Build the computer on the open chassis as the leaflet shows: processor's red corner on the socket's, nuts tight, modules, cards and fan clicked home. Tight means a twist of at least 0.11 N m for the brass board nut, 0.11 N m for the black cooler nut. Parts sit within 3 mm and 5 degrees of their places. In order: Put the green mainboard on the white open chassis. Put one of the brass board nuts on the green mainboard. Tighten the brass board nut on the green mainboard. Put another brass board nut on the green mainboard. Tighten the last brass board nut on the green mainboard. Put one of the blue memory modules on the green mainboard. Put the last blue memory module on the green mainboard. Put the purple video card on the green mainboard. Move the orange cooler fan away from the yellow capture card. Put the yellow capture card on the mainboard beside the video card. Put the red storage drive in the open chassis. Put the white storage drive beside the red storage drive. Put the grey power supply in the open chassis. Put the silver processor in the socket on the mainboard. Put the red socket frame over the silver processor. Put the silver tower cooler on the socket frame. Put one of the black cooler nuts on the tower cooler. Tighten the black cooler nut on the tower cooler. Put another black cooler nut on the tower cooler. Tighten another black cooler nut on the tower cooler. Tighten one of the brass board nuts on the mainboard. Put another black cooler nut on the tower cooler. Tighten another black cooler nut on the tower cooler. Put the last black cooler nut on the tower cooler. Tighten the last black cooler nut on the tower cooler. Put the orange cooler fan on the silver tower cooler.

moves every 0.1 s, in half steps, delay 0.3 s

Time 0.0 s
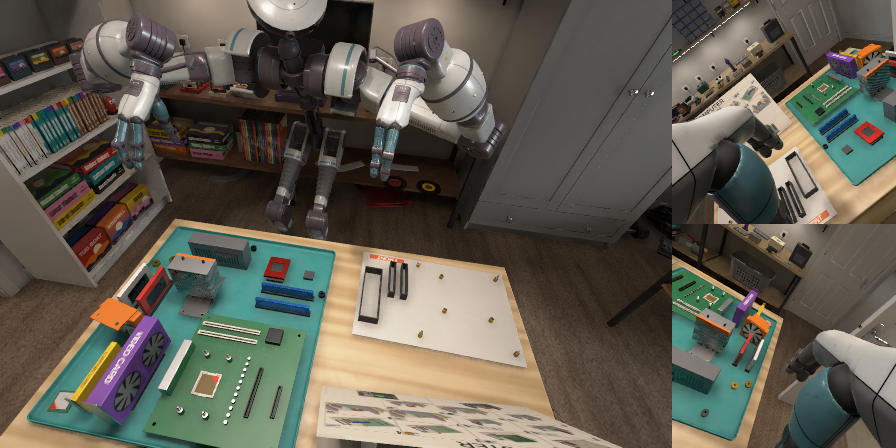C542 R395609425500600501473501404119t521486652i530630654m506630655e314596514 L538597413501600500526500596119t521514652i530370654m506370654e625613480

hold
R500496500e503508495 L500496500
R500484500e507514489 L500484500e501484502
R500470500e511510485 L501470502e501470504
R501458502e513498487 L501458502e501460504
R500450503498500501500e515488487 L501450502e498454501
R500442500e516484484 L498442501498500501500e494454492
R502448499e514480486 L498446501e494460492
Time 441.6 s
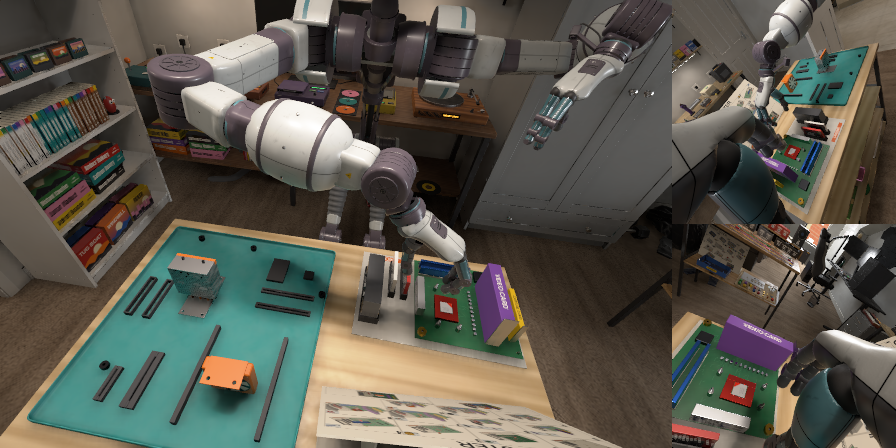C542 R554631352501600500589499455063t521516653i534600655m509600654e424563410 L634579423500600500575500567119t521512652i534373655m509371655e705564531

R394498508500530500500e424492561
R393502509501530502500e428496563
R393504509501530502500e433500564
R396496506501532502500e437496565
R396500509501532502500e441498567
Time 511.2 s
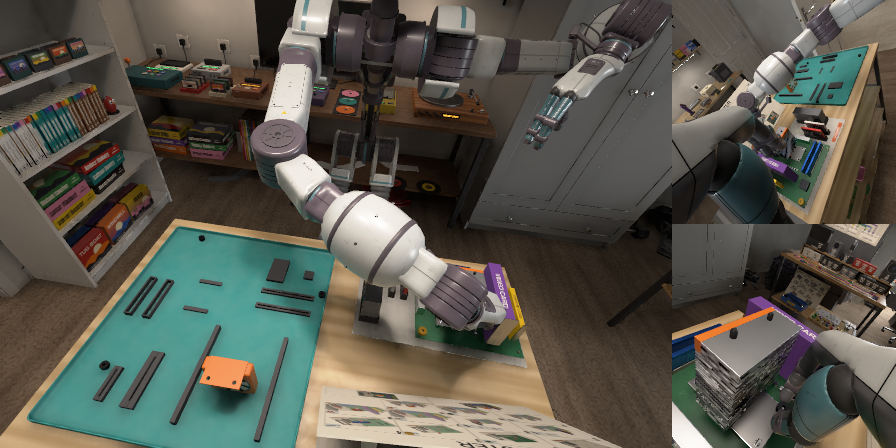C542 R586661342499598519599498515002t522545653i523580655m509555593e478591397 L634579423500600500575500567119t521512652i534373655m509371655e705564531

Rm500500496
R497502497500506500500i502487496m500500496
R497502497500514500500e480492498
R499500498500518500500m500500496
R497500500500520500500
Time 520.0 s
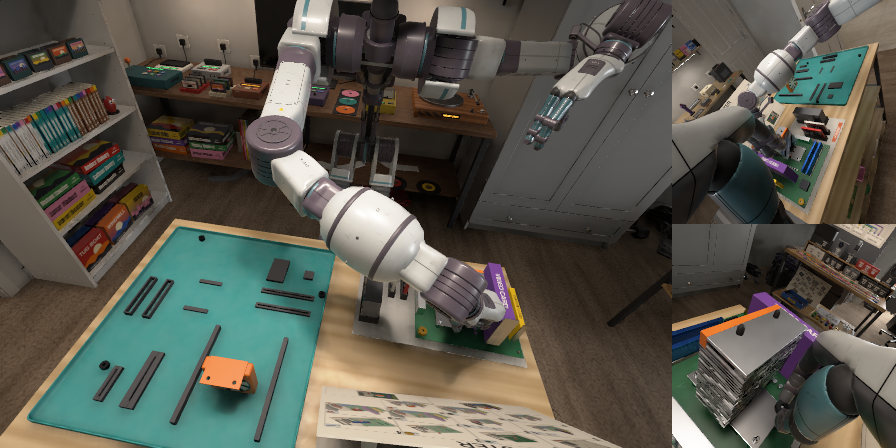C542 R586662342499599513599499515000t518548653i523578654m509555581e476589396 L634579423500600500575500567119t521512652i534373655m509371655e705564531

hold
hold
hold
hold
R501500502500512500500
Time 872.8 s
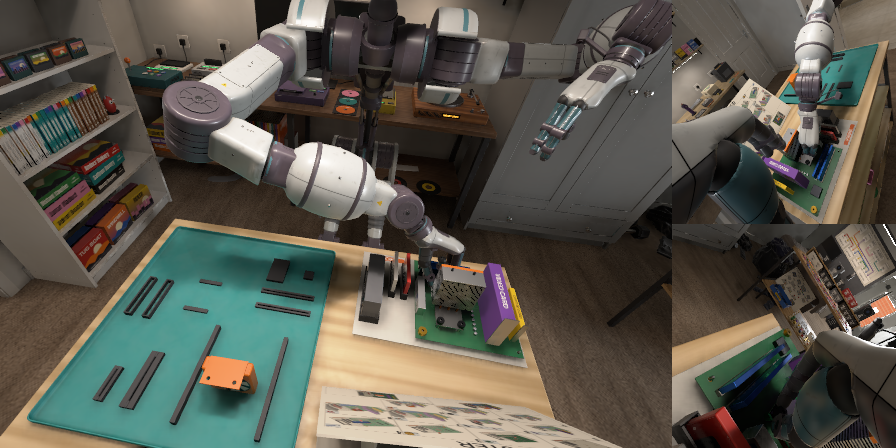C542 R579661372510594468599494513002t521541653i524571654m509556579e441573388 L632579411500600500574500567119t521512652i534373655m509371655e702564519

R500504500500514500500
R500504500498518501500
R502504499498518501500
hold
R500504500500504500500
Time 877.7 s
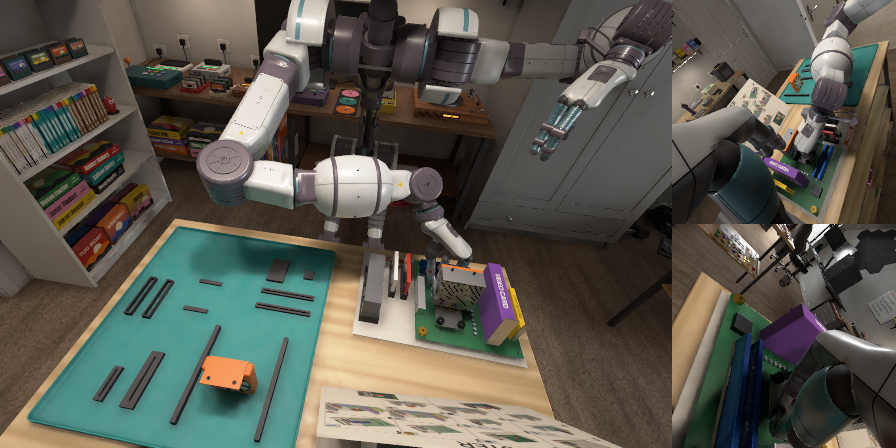C542 R580661372487594468584494446005t523539653i524574655m509556579e449603393 L632579411500600500574500567119t521512652i534373655m509371655e702564519

hold
Rt499499500i499503500m500500502
Rt499501500m500501504
R500502500501496502500m500498508
R501502502503490503500t499501500m500499505
R500500500504480505500m500500504
R497498500507470502500m500500503
R496498498507464499500e469456494
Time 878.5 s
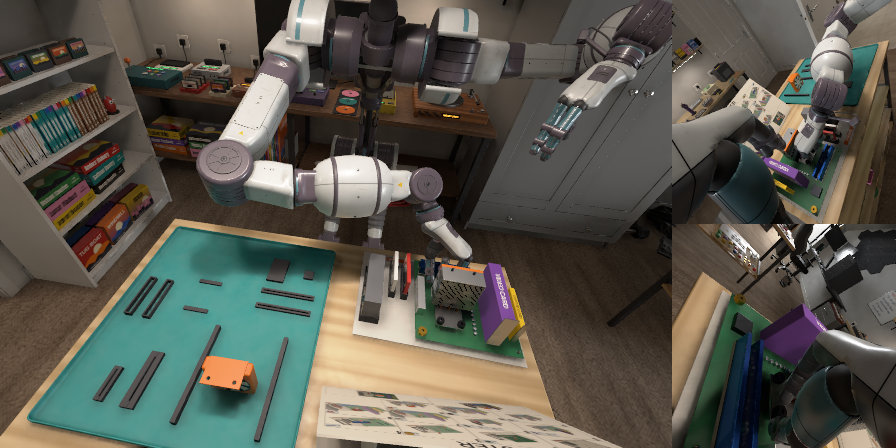C542 R580661372487594468585494447009t523538653i523578655m509556583e449603393 L632579411500600500574500567119t521512652i534373655m509371655e702564519

R496498498509464498500
R496498498507464499500m500500502
R496498498506464498500m499500503
R497498497506464498500t499500500
R497498497506464498500m500500502
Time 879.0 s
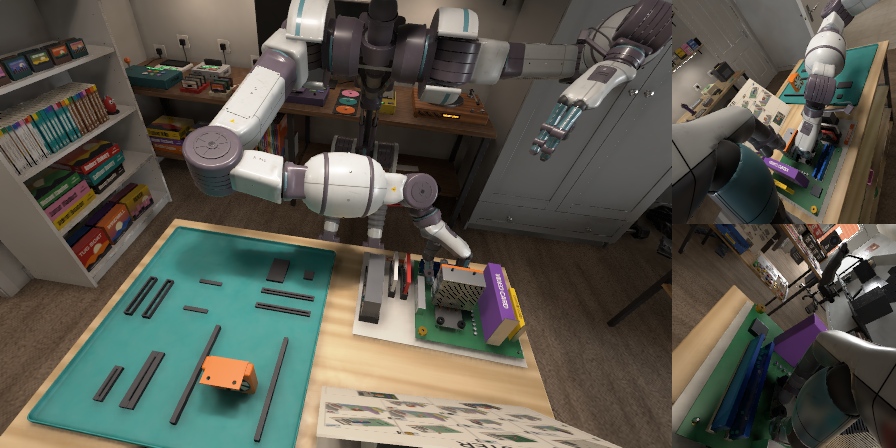C542 R580661372494595470597498475008t522538653i523578655m509555589e443592391 L632579410500600500574500567119t521512652i534373655m509371655e702564519

R499498498506464498500m500500502
R496500498503464497500e504434486
R497500497503464497500
R497502497503464497500
R497502497500464497500
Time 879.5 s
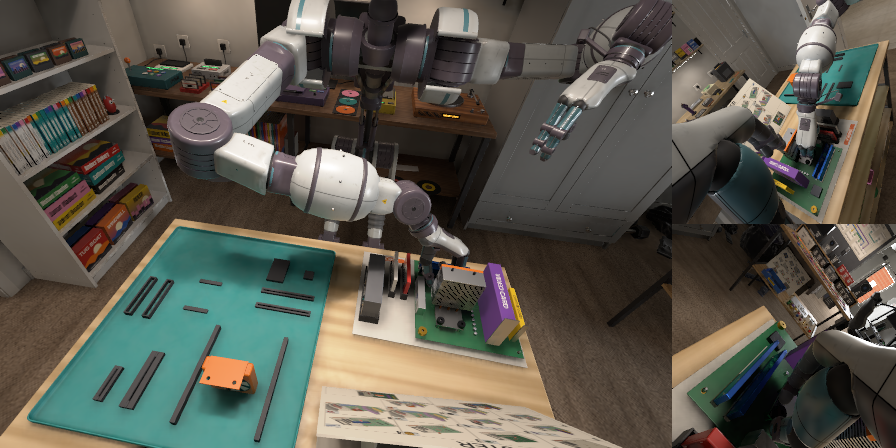C542 R579661372504596473600497505008t521538653i523578655m509554592e441581390 L632579411500600500574500567119t521512652i534373655m509371655e702564519

R497504497500464497500
R499502498500476497500
R500500500502490499500
R500500500
hold
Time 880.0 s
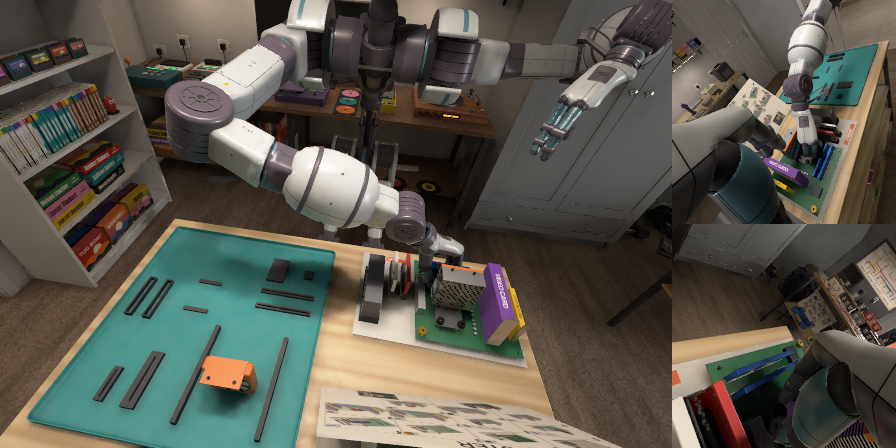C542 R579661372515596476592495538008t521538653i523578655m508554593e442572388 L632579411500600500574500567119t521512652i534373655m509371655e702564519

hold
hold
Rt500502500i500496500
Rt500505500i501494500
Ri501494500
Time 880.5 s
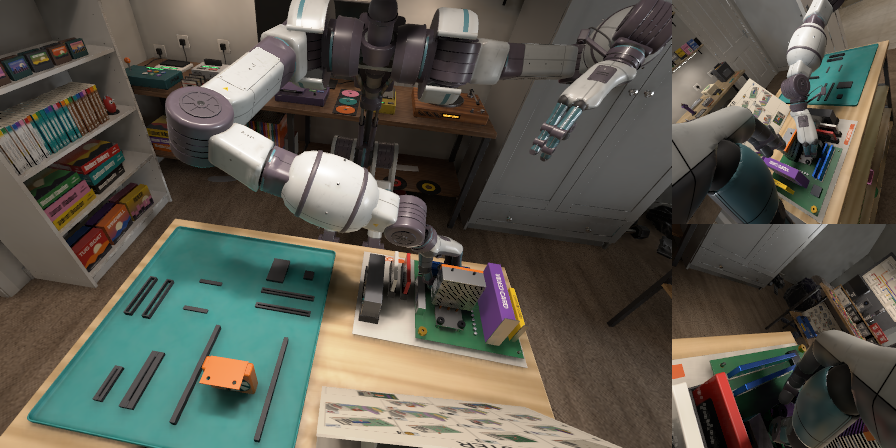C542 R579661372516596478591494542008t521538653i523578655m508554593e442574388 L632579411500600500574500567119t521512652i534373655m509371655e702564519

Rt500499500i501494500
Rt501505499i501494498m500500499
Rt501512496i502487495m500500496
Rt502520494i503482493
Rm500500496
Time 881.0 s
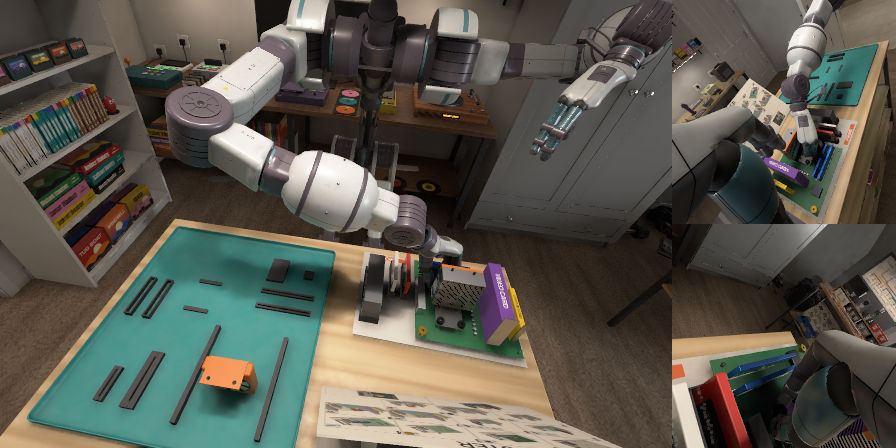C542 R579661372516596478591494542004t521539653i524574656m508554593e442574388 L632579411500600500574500567119t521512652i534373655m509371655e702564519

Rm500500496
R500500500i503482493m500500496
R500502500500502500500m500500496
R500502500500510500500e503480497
R500502500500516500500t504518494i503483494m500500496
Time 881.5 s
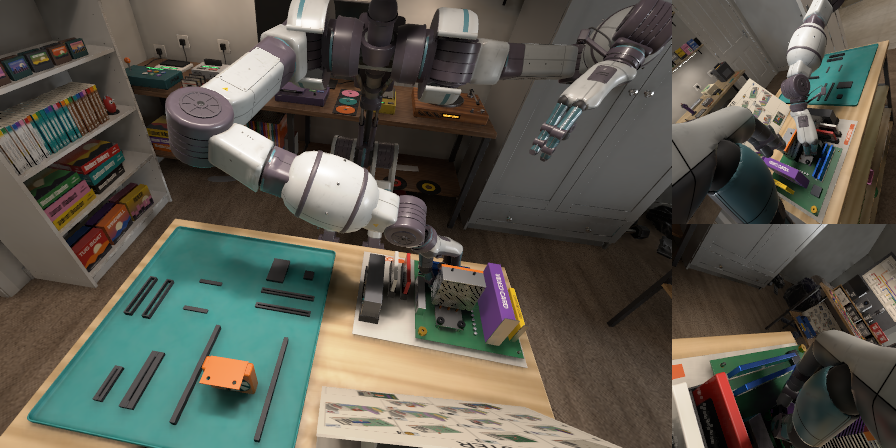C542 R579662372516596478591494542001t520542653i524572655m508555587e442574388 L632579410500600500574500567119t521512652i534373655m509371655e702564519

R500502500500518500500
R499502498500514500500t505519494m500500496e503480497
R499502498500508500500
Rm500501497
hold
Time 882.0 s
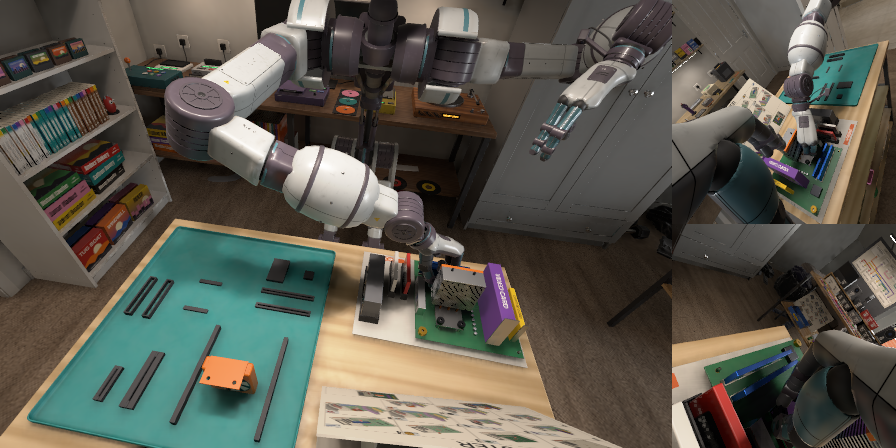C542 R579662372514596476595494531001t519541653i525571654m509555582e443570387 L632579411500600500574500567119t521512652i534373655m509371655e702563519

R500502497498500501500
hold
hold
R499502498498508501500
R500502500500516500500t507519494i502484494
R500502500500518500500e498506501
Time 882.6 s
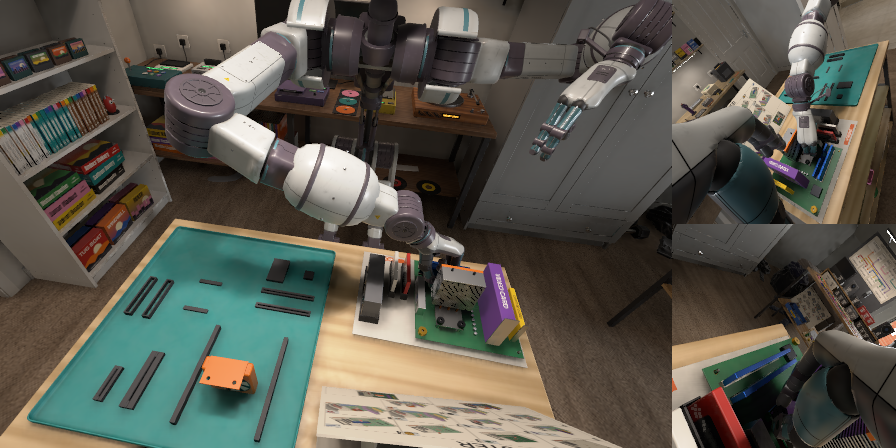C542 R579662372514596476595494529002t519541653i525571655m509556578e443568387 L632579411500600500574500567119t521512652i534373655m509371655e702563519

R502502499500516500500
R500502497498512501500
hold
hold
hold
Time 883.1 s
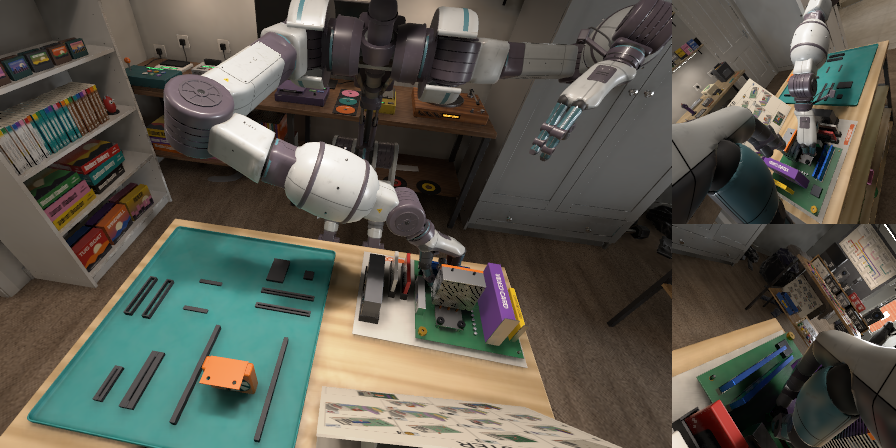C542 R579661372511596475598494518002t520541653i525571654m509556578e442569387 L632579411500600500574500567119t521512652i534373655m509371655e702563519

R500500500500500500500
hold
hold
hold
Rt504512497i501491497
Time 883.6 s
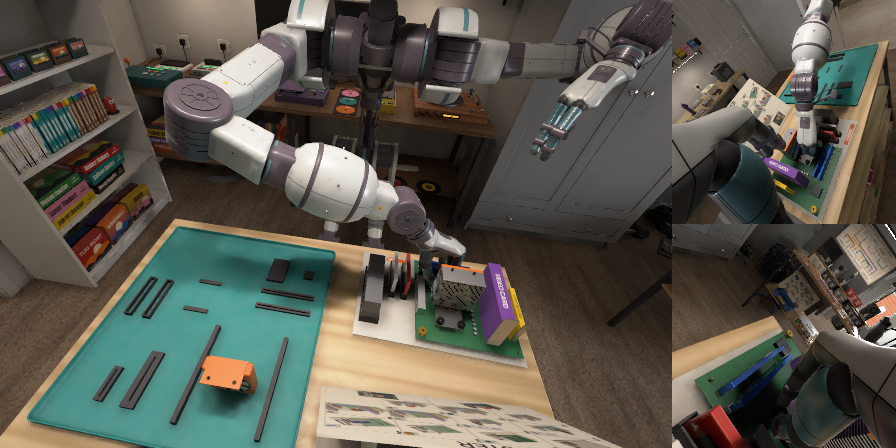C542 R579661372510596474598494516002t521541653i524571654m509556578e442571388 L632579411500600500574500567119t521512652i534373655m509371655e702563519

Rt500502500i500498500
Rt500499500i500501500
hold
Rt500499499i500501499
Rt501499500
Rt501498500i500502500
Rt501498500i500502500
R500500500500498500500t500499500
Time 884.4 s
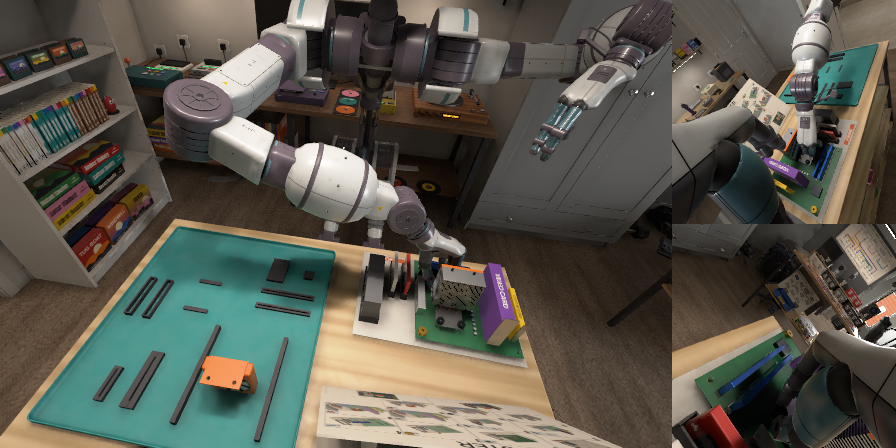C542 R579661372510596474599494516005t520539653i524573654m509556578e442571388 L632579410500600500574500567119t521512652i534373655m509371655e702563519

R500500500500490503500i499502500m500498503
R500500497498486504500t500501500i499502500m500499505
Rm500499510
Ri500501500
hold
Rm500500503
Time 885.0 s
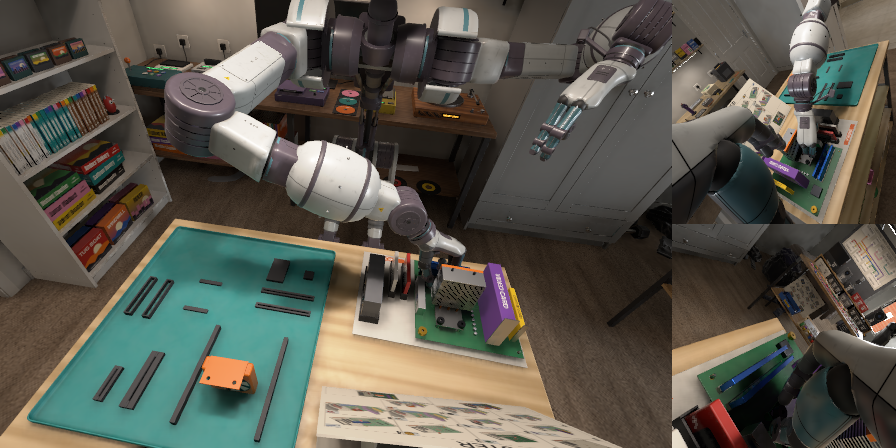C542 R579661372510596474597496522008t521537653i524577654m509554581e444567387 L632579411500600500574500567119t521512652i534373655m509371655e702563519

Rm500500503
R500500500499502498500
R500500500499508496500m500500503e487516506
R498502501496514493500
R497502500497516490500
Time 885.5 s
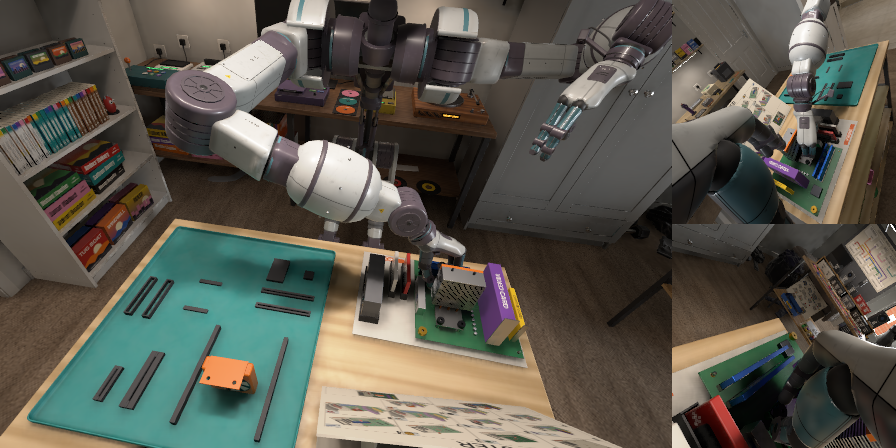C542 R579661372510596474597496523007t521538653i524578654m509554590e444567387 L632579410500600500574500567119t521512652i534373655m509371655e702563519

R497500500498512491500e475540513
R497500500
hold
hold
hold
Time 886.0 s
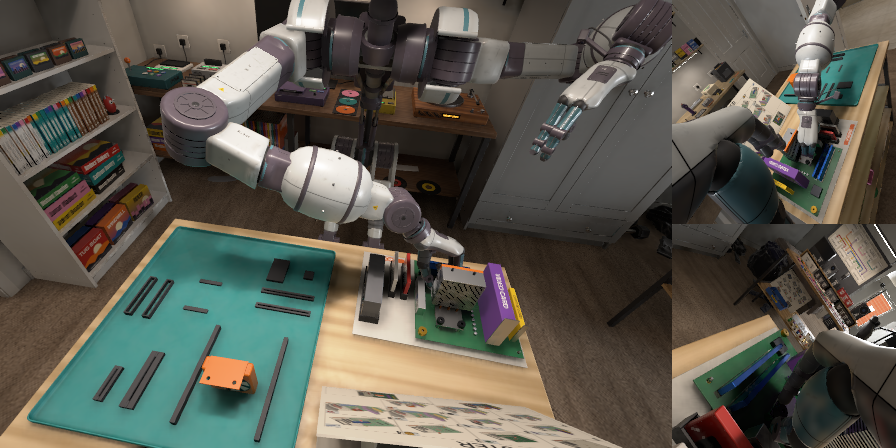C542 R579662372513595471599490512007t521538653i524577654m509554592e439575390 L632579411500600500574500567119t521512652i534373655m509371655e702563519

R500500500500502500500
Rt501501500
Rt500504500i500497500
hold
Rt500504500
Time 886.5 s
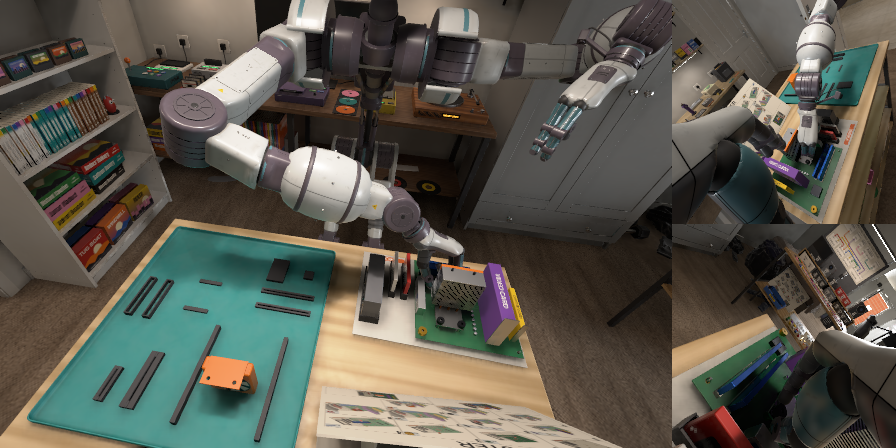C542 R579661372513595471599490511007t521538653i524577654m509554593e438576390 L632579411500600500574500567119t521512652i534373655m509371655e702564519

Rt500499500i500497500
Ri500497500
Rt500503499i500499499
Rt501511497i501492497m500500497
Rt502518495i503486495m500499496
Rt502519494i503484494
Rt502517495m500500496
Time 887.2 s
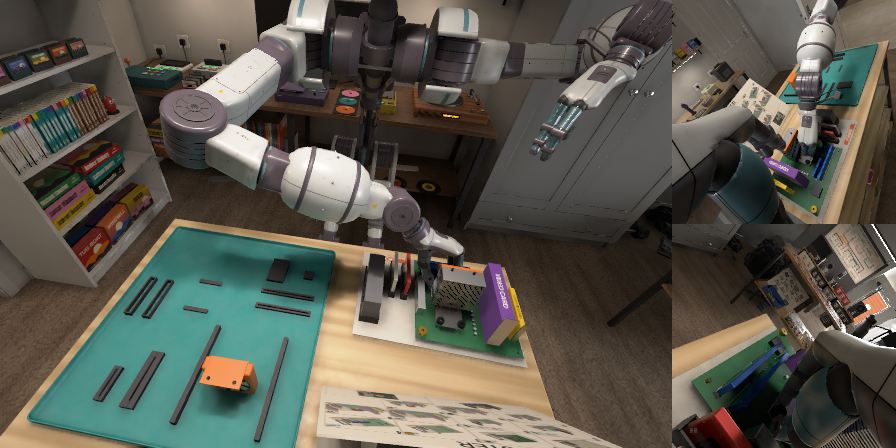C542 R579661372513595471599490511003t521541653i524574654m509554593e438576390 L632579411500600500574500567119t521512652i534373655m509371655e702564519

R501500502m500500496
R503502503m500500496
R503502503500506500500i502485495m500500496
R503500503500512500500
R503500503500516500500t503518494m500500496
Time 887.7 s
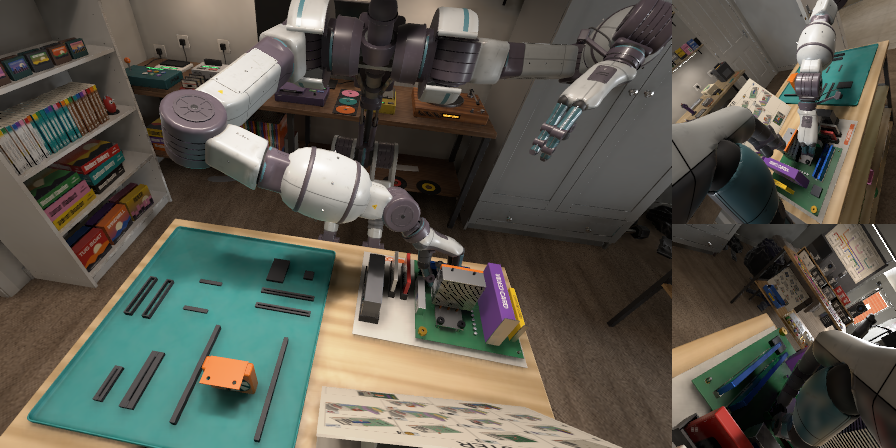C542 R579662372513595471599490511000t521543653i525573654m509554586e438577390 L632579410500600500574500567119t521512652i534373655m509371655e702564519

R503502500500518500500
R503500500500512500500t505518494m500501497
hold
hold
Ri502486495m500501499
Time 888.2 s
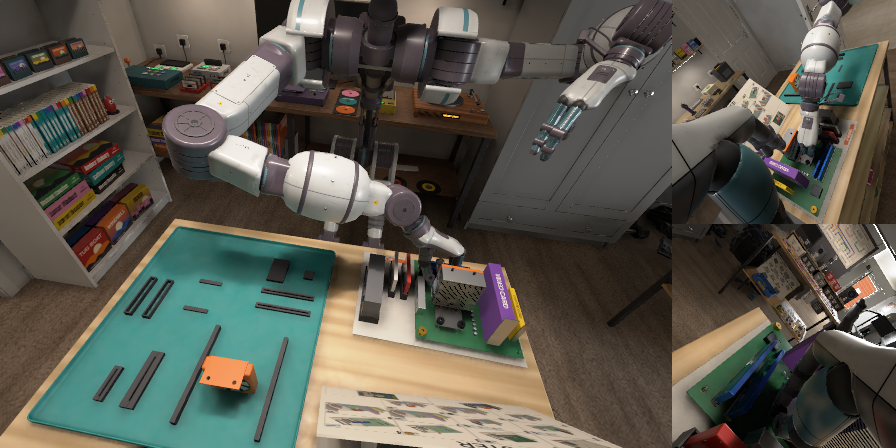C542 R579662372509595470599490499000t519542653i524572654m509554581e437584392 L632579410500600500574500567119t521512652i534373655m509371655e702564519

R501502502500502500500
R501502502500508500500
R501500502500514500500
R503500500500518500500
R503502500500518500500
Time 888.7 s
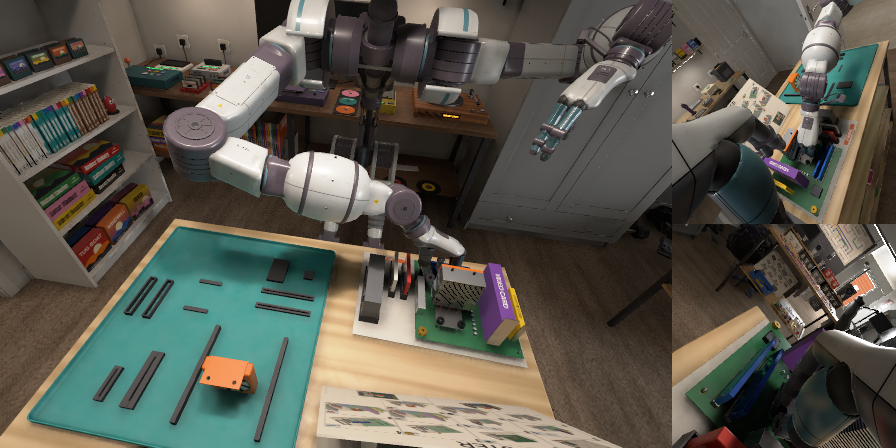C542 R579662372509595469599490498001t520543653i524573654m509555579e437586392 L632579410500600500574500567119t521512652i534373655m509371655e702564519

R503500500500512500500
hold
hold
hold
R501502502500508500500
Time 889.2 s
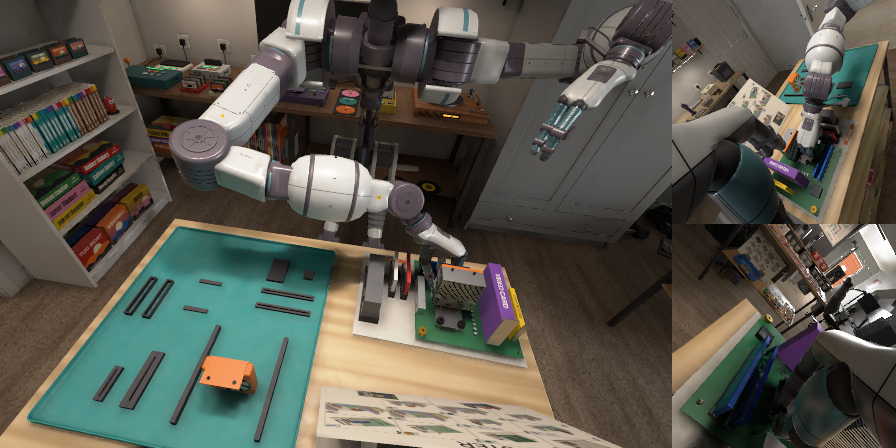C542 R579662372505595468598490485001t520542653i524573654m509555579e438593394 L632579411500600500574500567119t521512652i534373655m509371655e702564519

R503500500500514500500
R503500500500518500500e508522504
R503502500499518498500
hold
R501500502500504500500
hold
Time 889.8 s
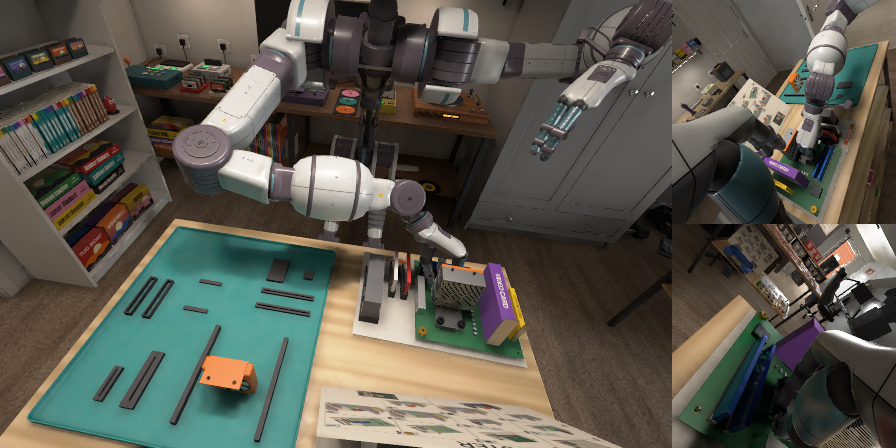C542 R579662372502595468597490477001t521542653i524573654m509555579e439597395 L632579411500600500574500567119t521512652i534373655m509371655e702564519

hold
hold
R502500499500508500500t505518494
R502500499500514500500
R503502500500518500500
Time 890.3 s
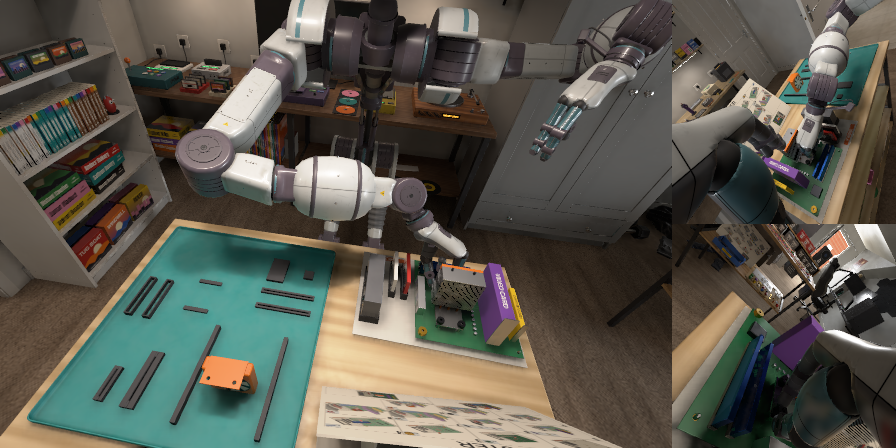C542 R579662372501595468595490472001t520543653i524573654m509555579e439599395 L632579410500600500574500567119t521512652i534373655m509371655e702563519

R503502500498518501500
hold
R502500499500504500500
hold
hold
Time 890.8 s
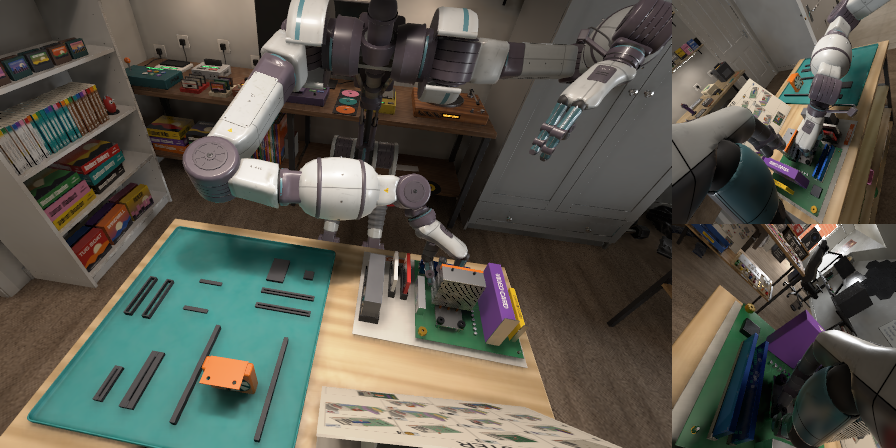C542 R579662372496595468591490460001t521542653i524573654m509555579e442603396 L632579411500600500574500567119t521512652i534373655m509371655e702563519

R503500500500506500500
R503500500500514500500
R503500500500518500500
R502500499497516500500
R500500500497510500500
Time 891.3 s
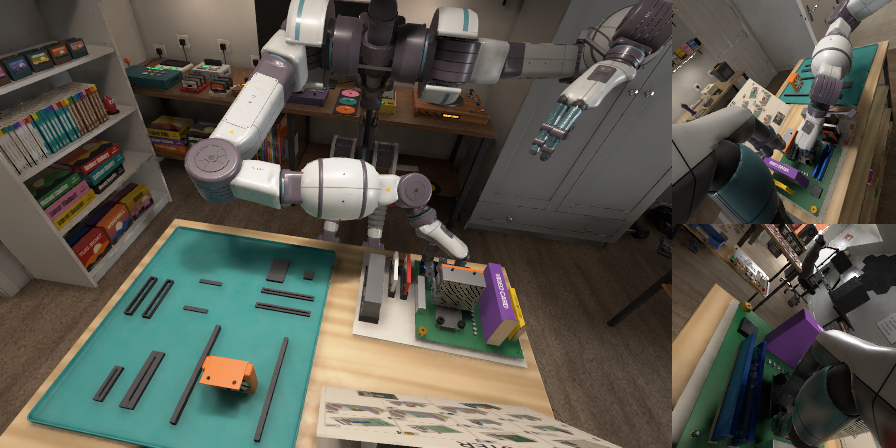C542 R579662372495595469589490456001t521542653i524573654m509555579e442604396 L632579411500600500574500567119t521512652i534373655m509371655e702563519

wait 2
Rt504514496i502490497
R502500499t501505499i500496499
Rt500499500i500501500
hold
Ri500501500
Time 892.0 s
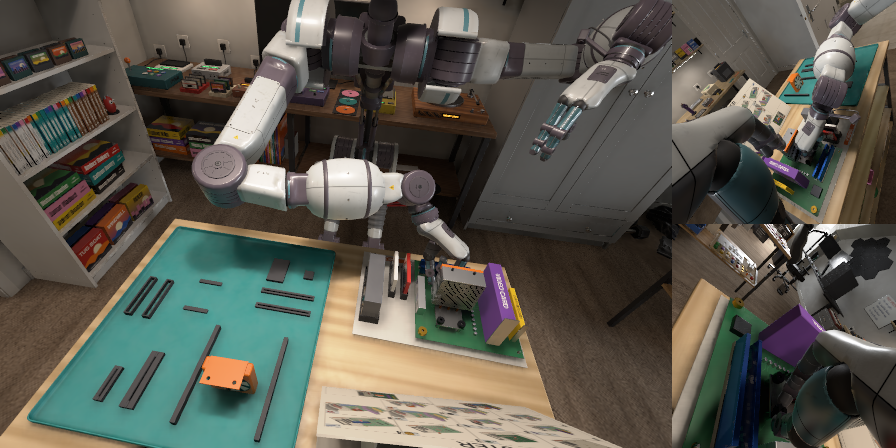C542 R579661372493595468585489448002t521542653i524573654m509555579e445608397 L632579411500600500574500567119t521512652i534373655m509371655e702563519

Rt500500499i500501500
hold
R500500500501494502500e498484494
R500500500503486503500
R500496500503476503500i500499500
R498496501504468502500
R496494498504464499500
R496498498503462497500t501501501
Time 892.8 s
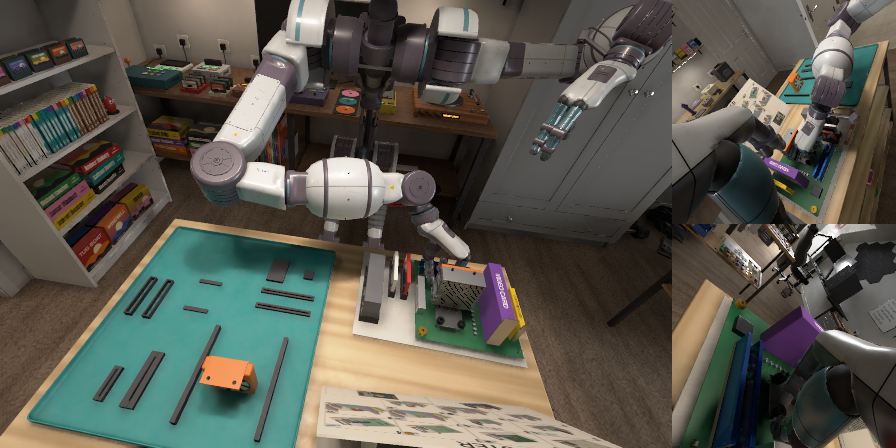C542 R579661372493595468587491452005t521540652i524575654m509555579e445605396 L632579411500600500574500567119t521512652i534373655m509371655e702563519

R497500500503462497500e478442490
R497500500503460497500
R497500500502460499500i500499499
R497500500502462499500
R497500500500462497500t500501499
